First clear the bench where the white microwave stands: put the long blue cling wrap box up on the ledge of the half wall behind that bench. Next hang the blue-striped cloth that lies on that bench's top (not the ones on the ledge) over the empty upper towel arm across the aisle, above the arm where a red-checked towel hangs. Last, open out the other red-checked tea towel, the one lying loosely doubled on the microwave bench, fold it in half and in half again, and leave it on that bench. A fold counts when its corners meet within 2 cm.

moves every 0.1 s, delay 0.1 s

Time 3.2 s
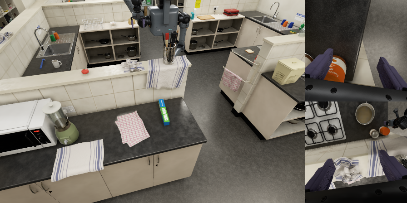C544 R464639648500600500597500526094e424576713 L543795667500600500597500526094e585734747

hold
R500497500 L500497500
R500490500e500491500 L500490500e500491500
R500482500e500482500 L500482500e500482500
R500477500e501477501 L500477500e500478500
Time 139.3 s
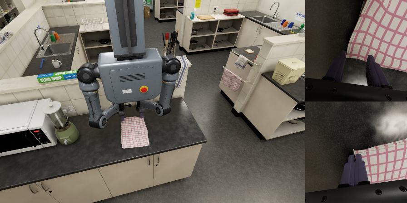C544 R472808519502599490524490404003e518718460 L426805511500600500525500403044e406717429

hold
L500500500
L500501503499502500494
L501503508497504499500
L501507510496504499492
L501512507497503500500
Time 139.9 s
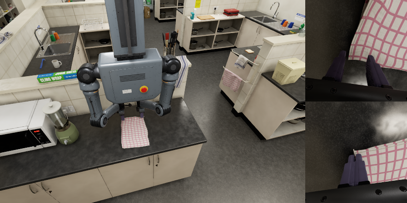C544 R472808519502599490524490404003e518718459 L426806514501600496521496402040e408718433

L500515503499502500500
L499516501
L500513500
hold
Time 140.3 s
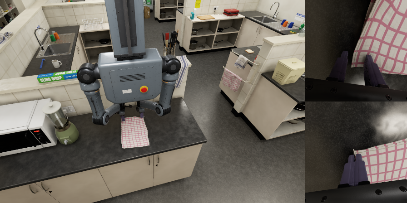C544 R472808519502599490524490404003e518718459 L426812515501600495519495402036e410718437

hold
L500503499500500500493
hold
hold
hold
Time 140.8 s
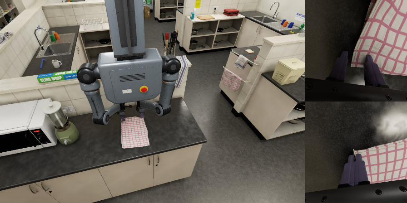C544 R472808519502599490524490404003e518718460 L426812515501600494519494402030e410718437

L500503499500500500492
L500503499
L501503497500500500490
L501503496
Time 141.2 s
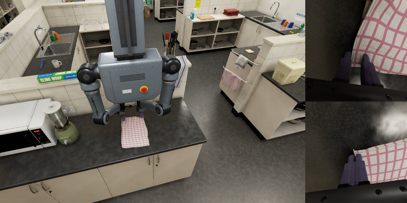C544 R472808519502599490524490404003e518718459 L427812515502600494519494402016e410718437

L501504493498500500492
L501504492497500500500
L501504491497500500500
L501504490
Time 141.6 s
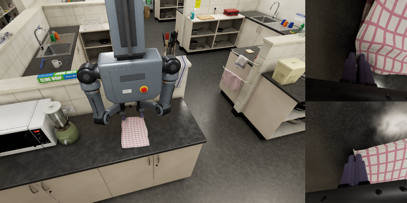C544 R472808519502599490524490404003e518718459 L427812513502600491519491402009e411718437

L501504491
L501504492
L501504493
L500504494
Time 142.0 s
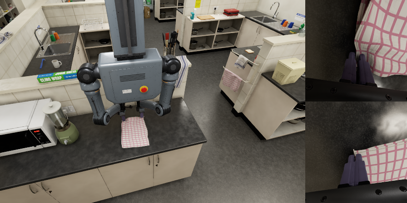C544 R472808519502599490524490404003e518718459 L428812511503600491519491402009e411718436

hold
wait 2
L500503497499500501507
L500502498
L499501498500500501516
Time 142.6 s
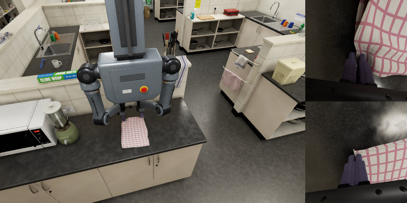C544 R472808519502599490524490404003e518718459 L428812511502600491519490402008e411718436

L499501499
L500500499500500500529
L500495501502500500500
L499491500504500501514
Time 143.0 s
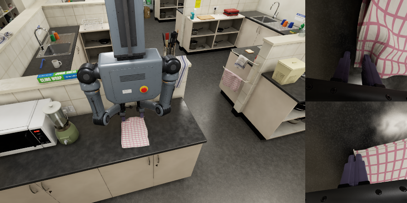C544 R472808519502599490524490404003e518718459 L428812511502600491519491402037e410718435

L498490500504500501500
L499490500504500501508
L500491500504500501500
L500493500503500501500
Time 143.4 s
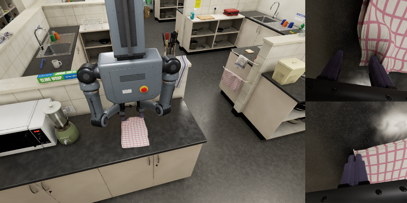C544 R472808519502599490524490404003e518718459 L427807511500600498519498402056e407718431

L500497500502500500500
hold
hold
hold
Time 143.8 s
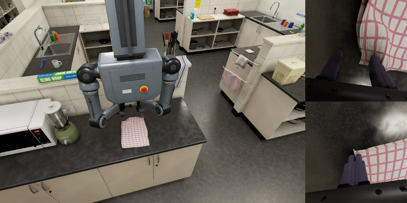C544 R472808519502599490524490404003e518718459 L427806511500600500519500402056e407717430

L498504506
L497509511
L498510512
L498509510
